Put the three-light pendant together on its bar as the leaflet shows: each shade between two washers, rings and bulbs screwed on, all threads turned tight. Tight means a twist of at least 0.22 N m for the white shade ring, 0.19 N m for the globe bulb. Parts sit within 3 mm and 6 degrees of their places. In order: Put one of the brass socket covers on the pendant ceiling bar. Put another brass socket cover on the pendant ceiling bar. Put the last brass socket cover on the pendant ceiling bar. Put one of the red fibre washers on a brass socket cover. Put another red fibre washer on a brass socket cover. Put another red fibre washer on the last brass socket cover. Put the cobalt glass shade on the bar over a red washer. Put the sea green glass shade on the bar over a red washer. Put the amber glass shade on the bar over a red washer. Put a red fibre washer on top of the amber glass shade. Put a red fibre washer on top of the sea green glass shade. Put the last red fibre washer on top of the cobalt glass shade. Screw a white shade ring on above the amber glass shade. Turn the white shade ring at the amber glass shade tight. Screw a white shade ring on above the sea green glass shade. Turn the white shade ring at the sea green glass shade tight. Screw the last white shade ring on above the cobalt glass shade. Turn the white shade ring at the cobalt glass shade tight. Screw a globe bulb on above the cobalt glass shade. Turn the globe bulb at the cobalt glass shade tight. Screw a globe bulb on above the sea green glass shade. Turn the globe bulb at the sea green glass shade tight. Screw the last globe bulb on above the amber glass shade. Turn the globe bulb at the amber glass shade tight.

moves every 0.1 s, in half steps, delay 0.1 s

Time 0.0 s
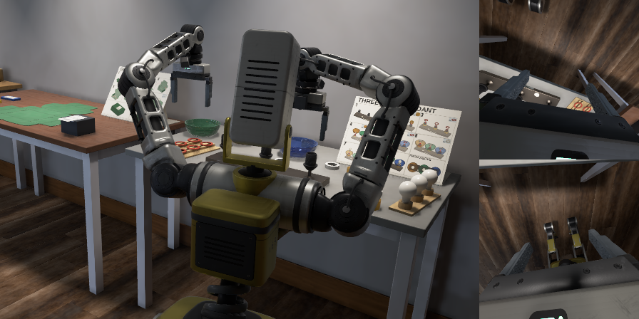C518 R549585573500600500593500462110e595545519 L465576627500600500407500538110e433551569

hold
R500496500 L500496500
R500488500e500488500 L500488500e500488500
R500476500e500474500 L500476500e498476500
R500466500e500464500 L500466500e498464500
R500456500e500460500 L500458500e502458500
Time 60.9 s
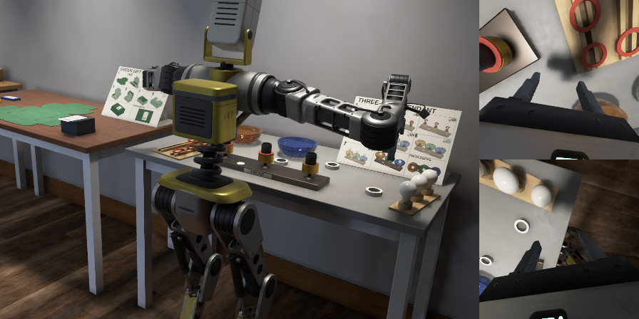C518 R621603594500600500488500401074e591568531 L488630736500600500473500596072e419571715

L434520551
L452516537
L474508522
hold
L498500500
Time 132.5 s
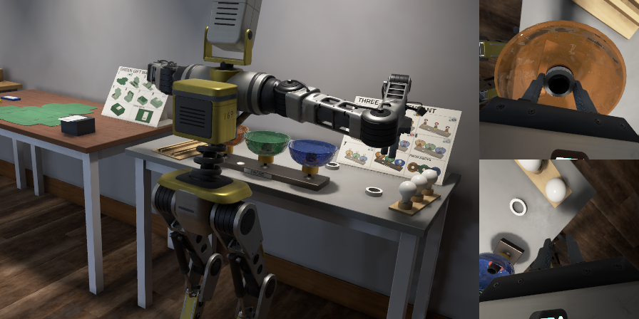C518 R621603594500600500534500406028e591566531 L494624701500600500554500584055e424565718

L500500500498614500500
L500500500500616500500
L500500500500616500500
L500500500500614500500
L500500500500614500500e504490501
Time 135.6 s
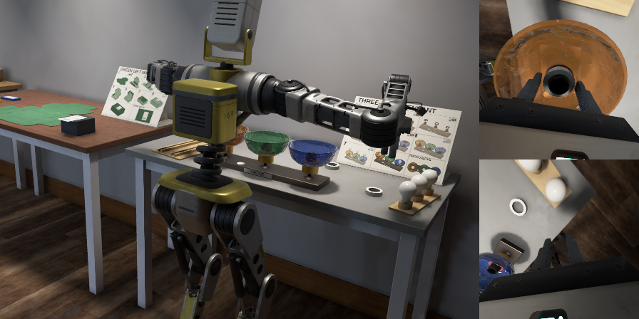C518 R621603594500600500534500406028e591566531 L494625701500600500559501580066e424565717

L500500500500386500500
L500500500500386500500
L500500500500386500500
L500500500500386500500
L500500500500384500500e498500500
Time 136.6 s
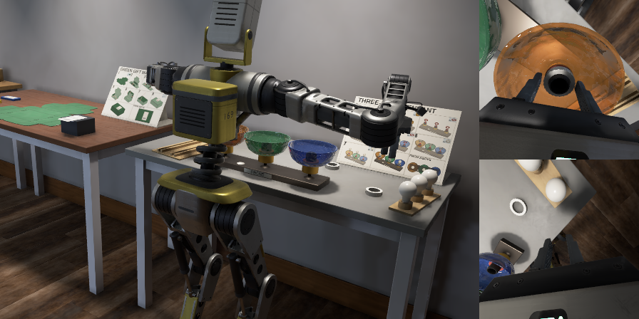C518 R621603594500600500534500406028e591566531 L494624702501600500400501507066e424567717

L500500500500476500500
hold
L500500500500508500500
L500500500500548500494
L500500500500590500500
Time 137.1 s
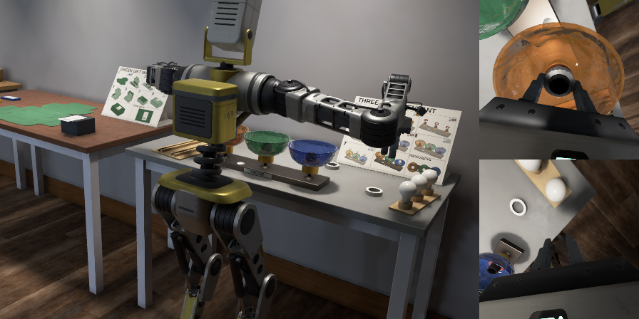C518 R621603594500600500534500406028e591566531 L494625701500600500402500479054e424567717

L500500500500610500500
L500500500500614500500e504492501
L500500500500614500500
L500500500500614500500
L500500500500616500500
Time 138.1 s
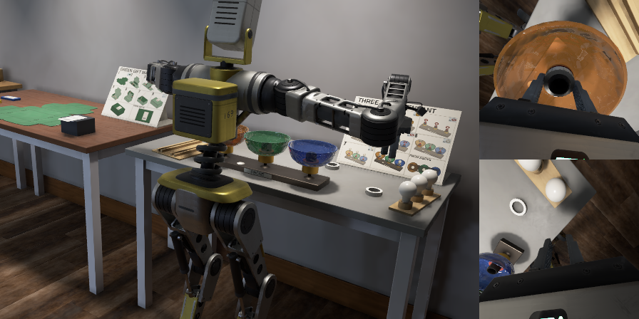C518 R621603594500600500534500406028e591565531 L494625701500600500525500597054e424565717

L500500500500616500500e500490502
L500500500500614500500
L500500500500614500500
L500500500500614500500
L500500500500614500500
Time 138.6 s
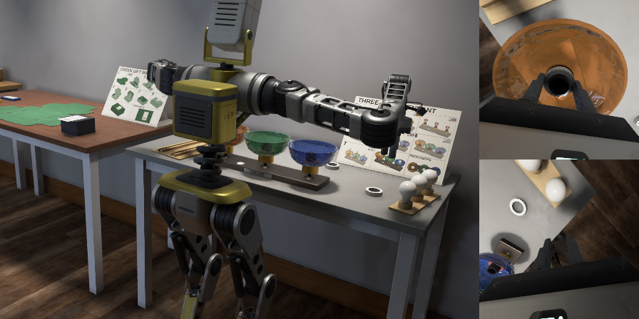C518 R621603594500600500534500406028e591566531 L494625701500600500597500525054e424564718

L500500500500616500500e502494500
L500500500500616500500
L500500500500614500500
L500500500500614500500
L502500500500608500500e504494501
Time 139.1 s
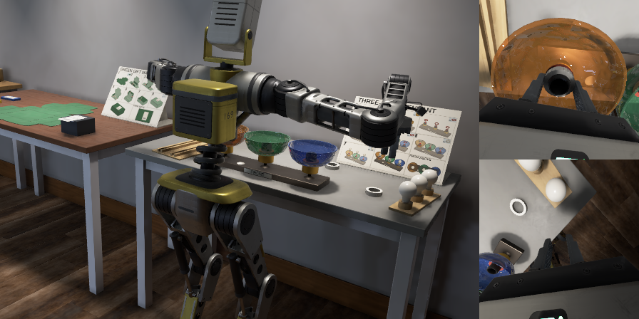C518 R621603594500600500534500406028e591566531 L494625701500600500568500427054e424564718

L502500500500568500500
L502500500500524500500
hold
hold
L500500500500500500512
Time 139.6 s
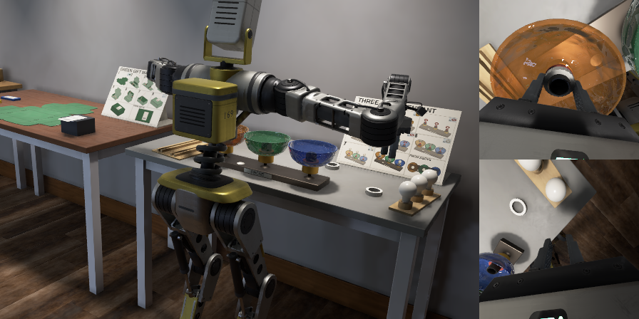C518 R621603594500600500534500406028e591565531 L494625701500600500523500403054e424563718

hold
hold
hold
L500500500500492500500
L500500500500452500500
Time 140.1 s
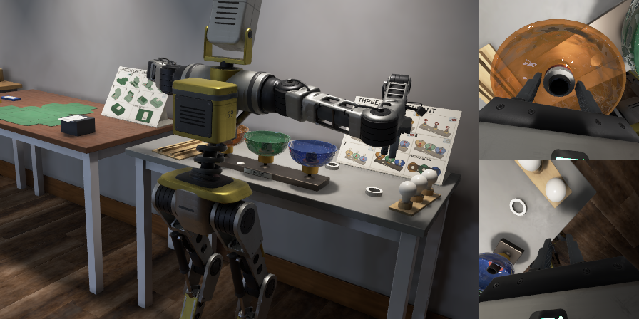C518 R621603594500600500534500406028e591565531 L494625701500600500523500403066e424563718

L500500500500410500500
L500500500500390500500e502502500
L500500500500388500500
L500500500500388500500
L500500500500386500500
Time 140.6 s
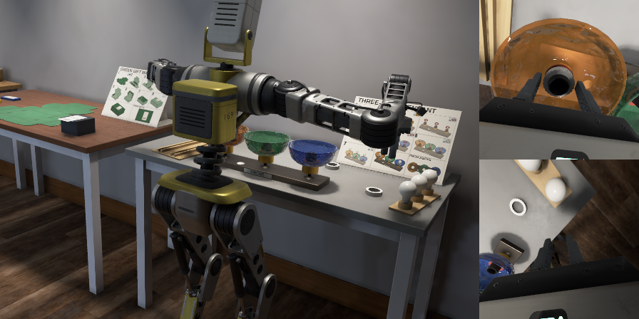C518 R621603594500600500534500406028e591566531 L494625701500600500584500445066e424564718

L500500500500386500500e502496500
L500500500500388502500
L500500500500388502500
L500500500500388500500
L500500500500386500500
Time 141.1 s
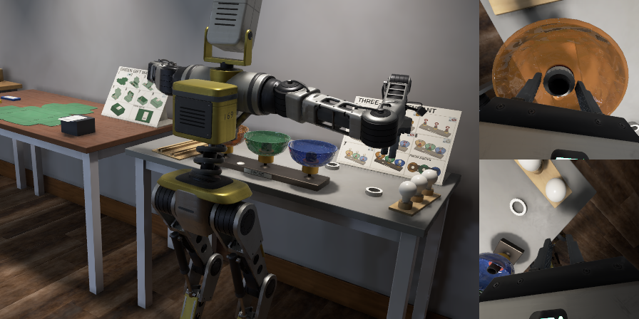C518 R621603594500600500534500406028e591566531 L494625701499600500589501546066e425564718

L500500500500386500500
L500500500500388500500e498498500
L500500500500388500500
L500500500500386500500
L500500500500386500500
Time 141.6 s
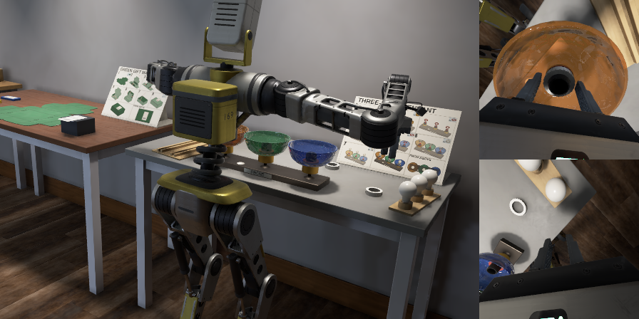C518 R621603594500600500534500406028e591566531 L494625701500600500493500600066e424565717

L500500500500388500500
L500500500500388500500
L500500500500388500500e500498500
L500500500500388500500
L500500500500386500500
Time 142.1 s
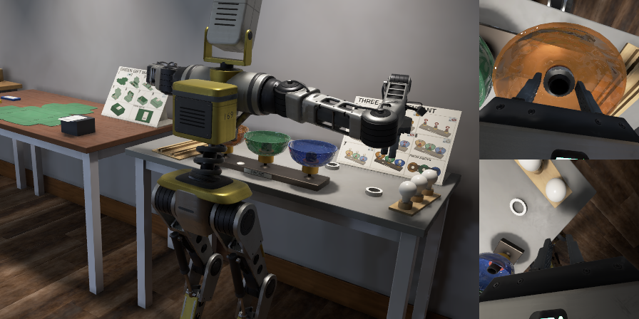C518 R621603594500600500534500406028e591566531 L494625701500600500410500543066e424567717

L500500500500386500500
L500500500500388500500
L500500500500388500500e500500500
L500500500500386500500
L502500500500394500484
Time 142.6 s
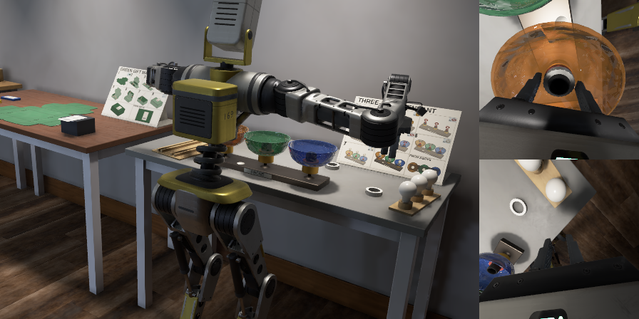C518 R621603594500600500534500406028e591566531 L494625701500600500418500443066e424568717

L500500500500434500500
hold
hold
L500500500500500500494
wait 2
L500500500500548500500
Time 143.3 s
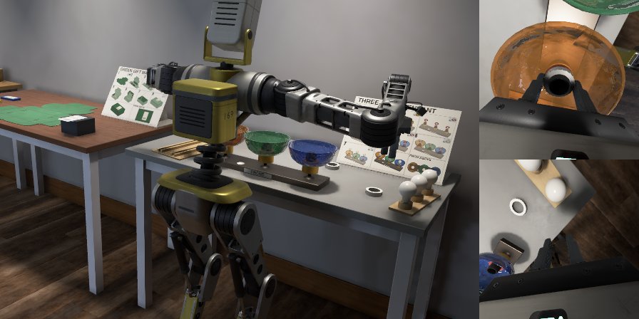C518 R621603594500600500534500406028e591566531 L494625701500600500447500415055e424569717

L500500500500596500500e498490502
L500500500500616500500
L500500500500616500500
L500500500500616500500
L500500500500616500500
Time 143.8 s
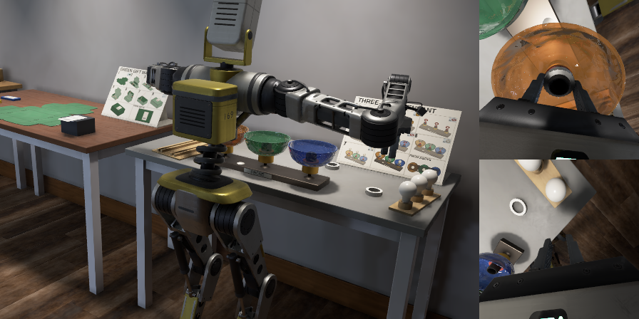C518 R621603594500600500534500406028e591566531 L494625701500600500401500488055e424568717

L500500500498616500500e502494500
L500500500498616500500
L502500500500618500500
L502500500500618498500e502492500
L502500500498616500500
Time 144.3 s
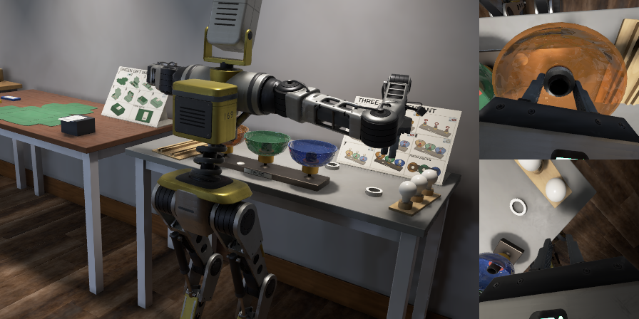C518 R621603594500600500534500406028e591566531 L494625701500600500444500583055e424567717

L500500500498616500500
L500500500498616500500
L500500500498616500500
L500500500498616500500e502494500
L500500500498618500500
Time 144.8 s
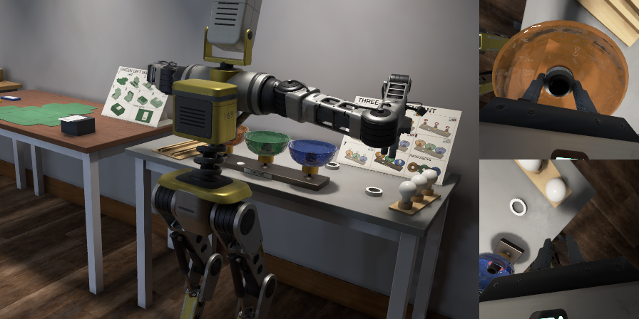C518 R621603594500600500534500406028e591566531 L494625701499600500546500589055e424566717

L500500500498618500500
L500500500498616500500e502492500
L500500500500616500500
L500500500500616500500
L500500500500616500500
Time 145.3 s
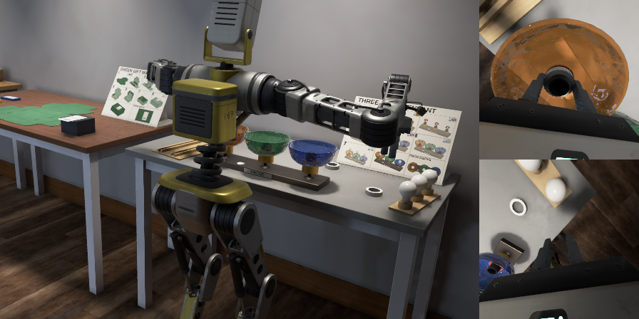C518 R621603594500600500534500406028e591566531 L494626701500600500599500511055e424564718

L500500500500614500500
L500500500500604500500e504494501
L500500500500588500500
L500500500500566500500
L500500500500546500500
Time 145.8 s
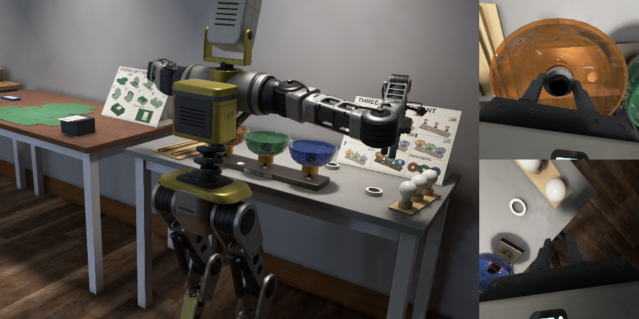C518 R621603594500600500534500406028e591566531 L494626701500600500560500420055e425563718

L500500500500526500500
hold
L500500500500504500500
hold
R500502502500500500540 L500500500500504500511
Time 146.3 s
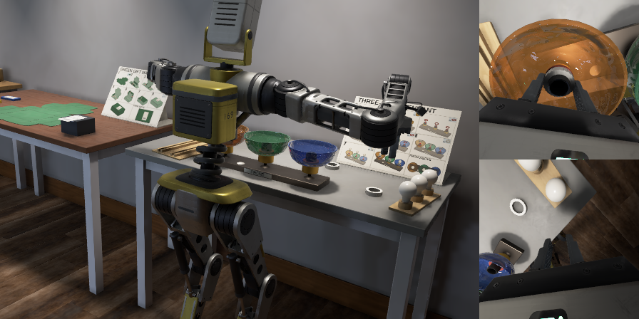C518 R621603594500600500534500406028e591566531 L494626701500600500548500412055e425563718

R502516516500494500540
R505532535500488500530 L500496500500502500500
R510548554500482500500 L500476500
R510560566500478500500 L498450502500498500500
R512564571500478500500 L485426504500482500500
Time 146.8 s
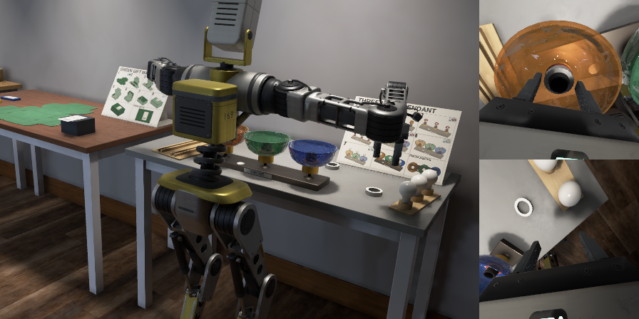C518 R622611603500600500544500410076e595564535 L494622701500600500547500412066e424563718

R512566571500476500500 L468418509500464500500e464462484
R509566572500476498500 L443430518500454500500e440470471
R509564572502476498500 L421450524500452500500e418484455
R510562570502476498500 L409470527498452500500
R510560564500478500500 L403482528498456502500
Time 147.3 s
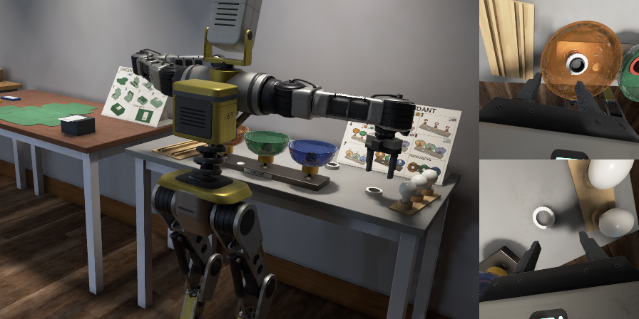C518 R625629622500600500563500422076e607561551 L480605706500600501575500434066e411555711

R508546552500482500500e526496557 L402492530500460502500
R505528533502488500500 L402498530500460502500
R504512517 L400500529500460500500
L400500529500462500500
R500500500500500498500 L400500529502462502500
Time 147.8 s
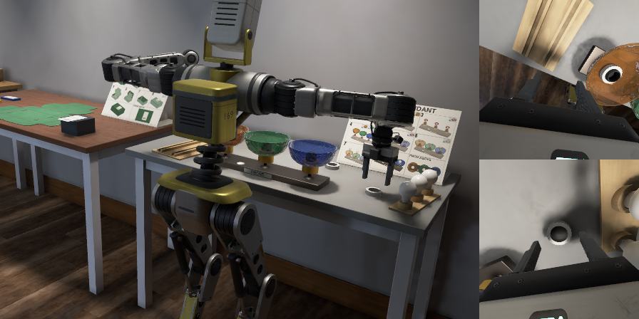C518 R627638632499600500571500430076e613561565 L454603714501600500595499467066e388560691

L402500530502462502500
L404500530500464502500
L409500529500466500500
L430500522500472500500e487510464
L455500513500482502500e493508481
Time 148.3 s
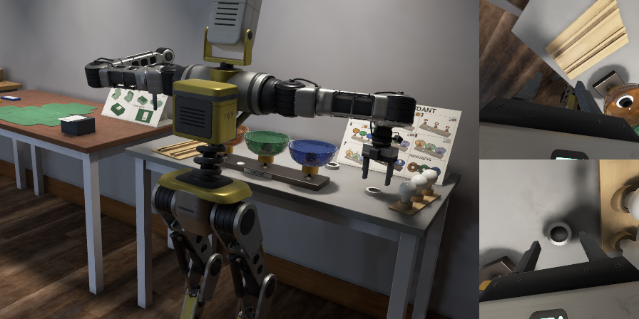C518 R627638632500600500571500430076e613561564 L430603721501600500600499498066e378562673

L479500507500492502500e497506491
hold
hold
hold
hold
hold
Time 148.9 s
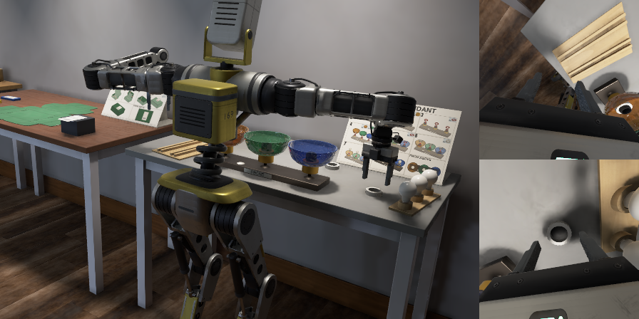C518 R627638632500600500571500430076e613561564 L424603723500600500600500506066e378564670

R500516500
R500532500
R500538500
R500536500
R500532498
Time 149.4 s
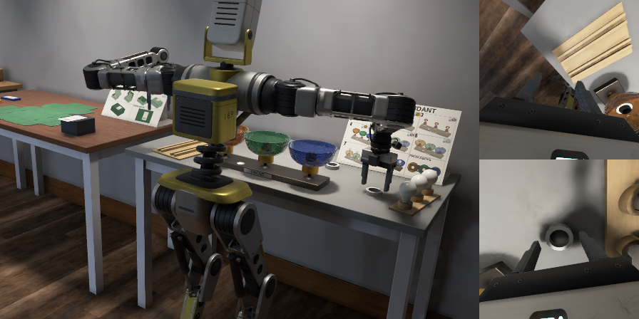C518 R626644632500600500571500430076e613562566 L424603723500600500600500506066e378564670

R500524500
R500512500
R500504500
hold
R500500500500500500473
hold
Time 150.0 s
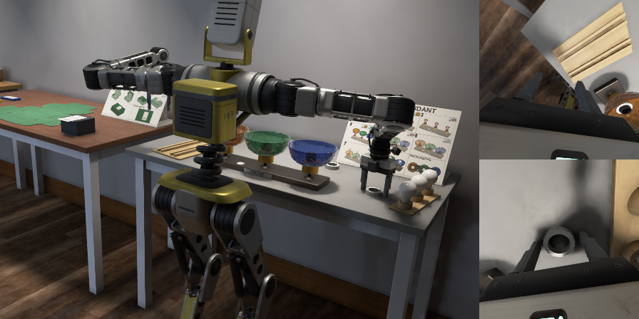C518 R626648632500600500571500430076e614563568 L424603723500600500600500506066e378564670

hold
hold
hold
R500500500500500500493
R500500500500500500504
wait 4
R500474500500496500490
R500444500500490500500
R500418500500482500500
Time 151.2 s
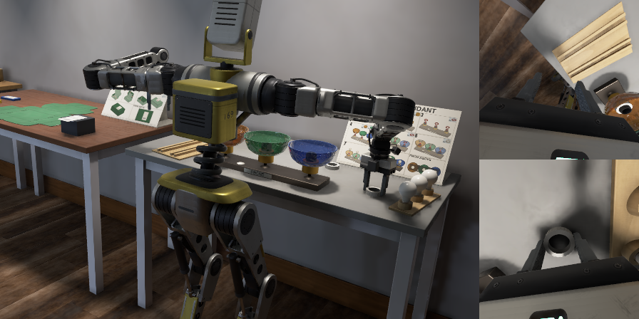C518 R626648632500600500571500430055e613563567 L424603723500600500600500506066e378564670

R496404501500474500500
R487396506500470502500
R476398511498466502500
R461408518498462500500
R443420528500460500500
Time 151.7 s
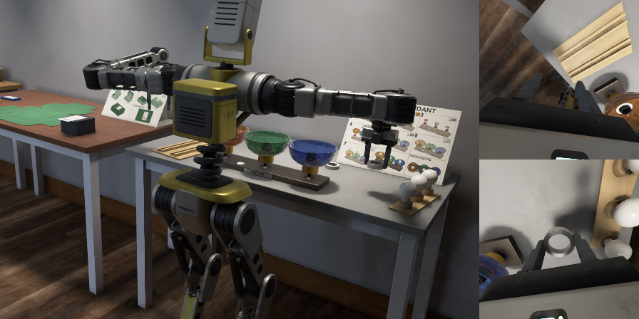C518 R624621633500600500587500450055e612559562 L424603723500600500600500506066e378564670

R428438536500460500500e507476531
R415458540498462500500
R409476543500466500500
R406490544500468502500
R404496544500470502500
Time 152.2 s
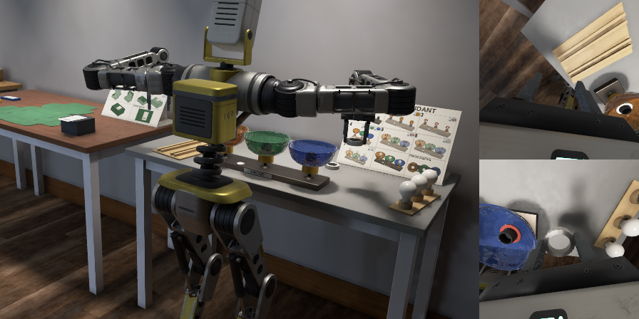C518 R606606642501600500598499481055e614554571 L424603723500600500600500506066e378564670

R404500544500472502500e505482574
R404502544500472502500e500478581
R404502546500470500500e494480590
R404500546502470500500e488486593
R404500546502472502500e479486596
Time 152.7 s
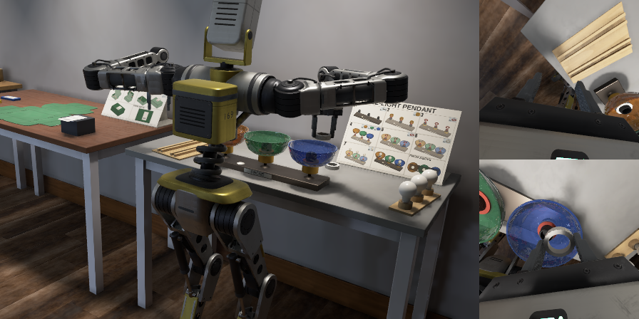C518 R578606655501600499599499512055e615549593 L424603723500600500600500506066e378564670

R404502544500472502500
R404502544500470500500
R404504544502470500500
R406508546502470500500
R408516545500468500500e442504590
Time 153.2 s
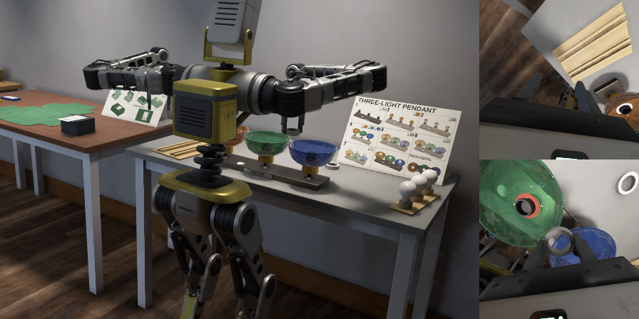C518 R552606667501600500592500538055e606546620 L424603723500600500600500506066e378564670

R415524540500468502500e442508578
R441530527502474502500e460514551
R470530514502482500500e478514527
R489520504
R498506502500498500500
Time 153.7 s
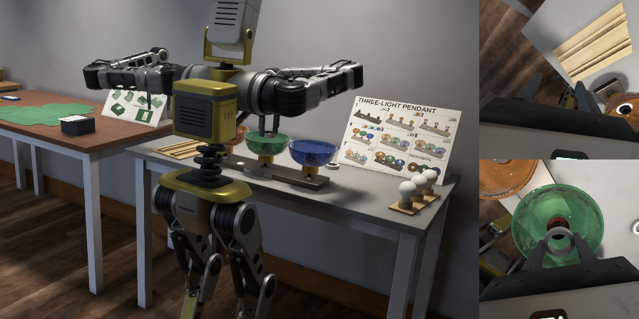C518 R533613676500600500580500560055e594549638 L424603723500600500600500506066e378564670

hold
hold
R500520498500500500504
R500538498
R498540500
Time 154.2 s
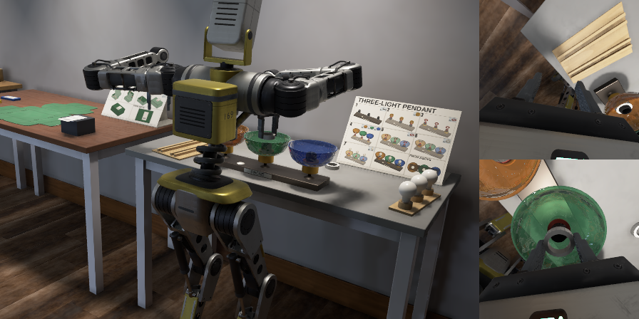C518 R533615676500600500579500561055e594550638 L424603723500600500600500506066e378564670

R500532502
R500526500
R500520500
hold
hold
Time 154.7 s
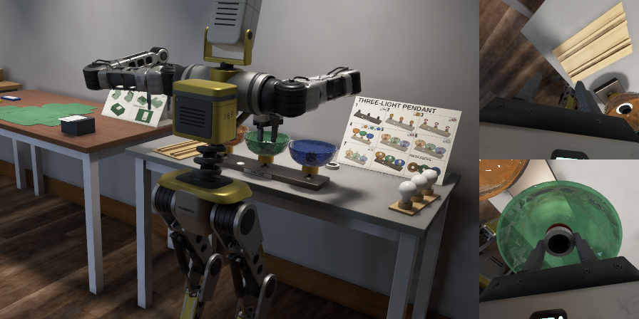C518 R533624676500600500579500561055e593555639 L424603723500600500600500506066e378564670

R502502500500546500500
R502502500500592500500
R502502500500610500500
R502502500500612500500e500494500
R502502500500612500500
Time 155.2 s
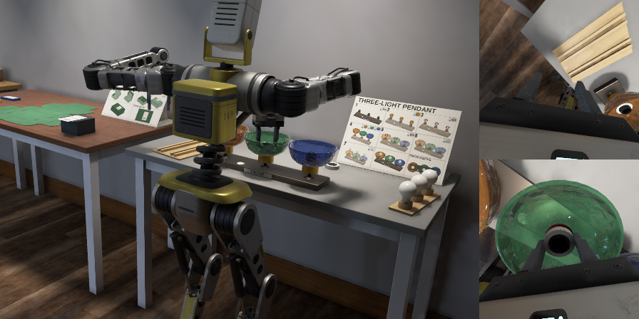C518 R533624676500600500599500512055e594555639 L424603723500600500600500506066e378564670

R502502500500612500500
R502502500500612500500
R502502500500612500500
R502502500500612500500e498494500
R502502500500612500500
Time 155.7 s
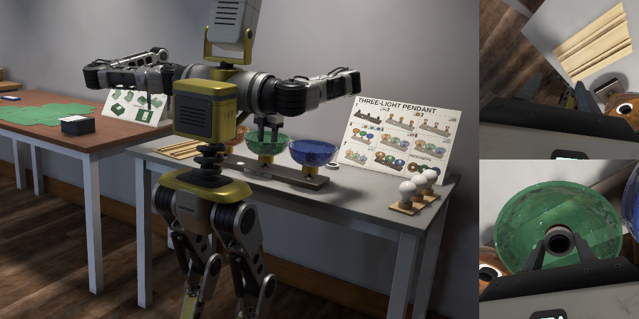C518 R533624676500600500560500420055e594555639 L424603723500600500600500506066e378563670

R502502500500610500500
R502502500500610500500
R502502500500612500500
R502502500500612500500
R502502500500612500500
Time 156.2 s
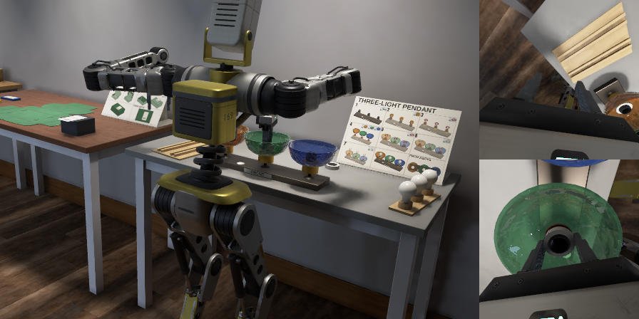C518 R533624676500600500462500407055e593554639 L424603723500600500600500506066e378565670

R502502500500612500500
R500502500500612500500e500492500
R500502500500612500500
R500502500500610500500
R500502500500610500500
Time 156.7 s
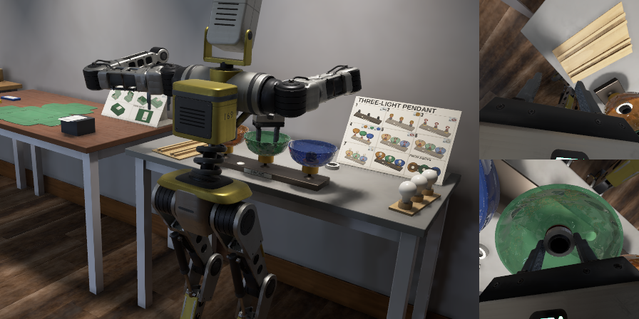C518 R533624676500600500401500486055e593553639 L424603723500600500600500506066e378564670

R500502500500612500500
R500502500500612500500
R500502500500612500500
R500502500500612500500e498492502
R502502500500610500500
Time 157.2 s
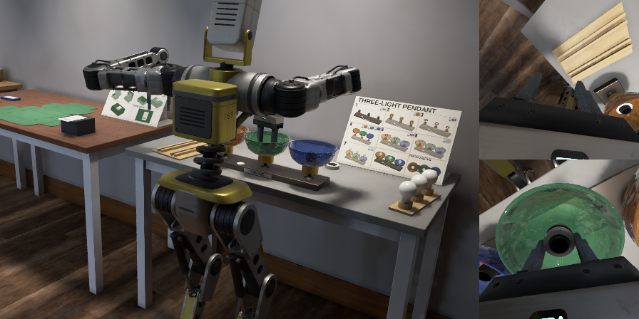C518 R533624676500600500438500578055e593553639 L424603723500600500600500506066e378564670

R502502500500602500500
R502502500500566500500
hold
hold
hold
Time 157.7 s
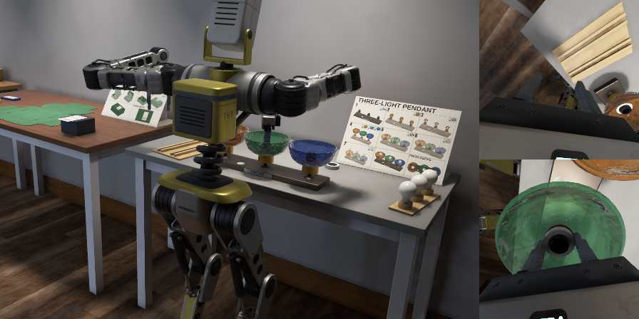C518 R533624676500600500503500600055e593552640 L424603723500600500600500506066e378564670

R502502500500500500511
hold
hold
hold
R498498500500474500500
